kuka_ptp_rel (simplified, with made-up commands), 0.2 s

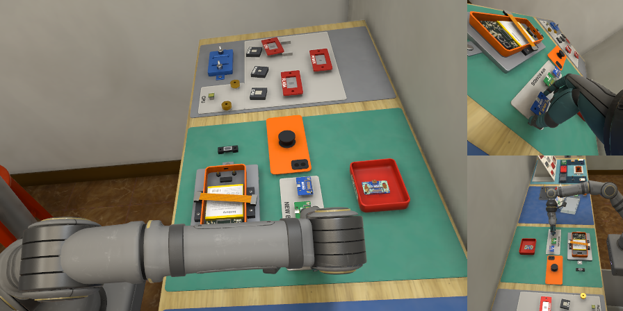R joints 34 42 44 67 10 80 -91, 530 35 19, -1 1 -100, -1 100 1, 33, tips 12 8 104, 12 71 106, 5 36 62. Torso joints 376. Camera 493 -332 611, -12 70 -70, 99 3 -14

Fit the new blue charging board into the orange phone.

PTP_REL {A1 -0.02, A2 0.03, A3 -0.02, A4 0.02, A5 0.00, A6 -0.05, A7 -0.02}
GRIP(26.3)
SET_thumb({thumb_x -0.1, thumb_y 6.1, thumb_z 0.0})
SET_index({index_x 0.0, index_y -4.2, index_z 0.0})
